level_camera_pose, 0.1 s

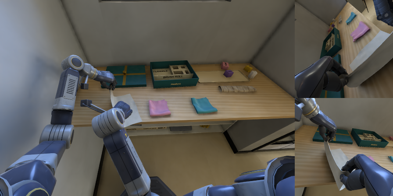R -150 462 303, -35 92 17, 39 -2 92, 0, tips 16 46 121, 21 57 126, 4 54 124, -12 51 122, -28 53 110. L -221 463 499, -4 97 22, -95 3 -30, 0, tips 16 -43 123, 21 -55 126, 4 -53 125, -12 -48 121, -27 -50 109. Base. Camera 1415, 0 74 67, 100 0 0
R463616326465592517539498592000t500500500i500500500m500500500r500500500l500500500 L445616375496597522405503470000t500500500i500500500m500500500r500500500l500500500 B500500500

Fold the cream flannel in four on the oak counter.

R461617325464592515539500592000t501512495i500487495m500498499 L443618374494598521405501470001t500494498i500506498m501503499
